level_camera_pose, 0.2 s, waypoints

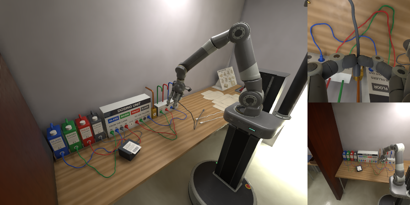R 193 559 1035, -6 100 4, -67 -1 -74, 0, tips 0 -15 158, 30 95 176, 0 8 161, -30 95 176. Base. Camera 841, -1 48 88, 100 1 0
R548640509494600504433499426000t500500500i500500500m500500500r500500500 B500500500

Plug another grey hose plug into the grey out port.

R537650506494600505431499428000t500517488m500472479
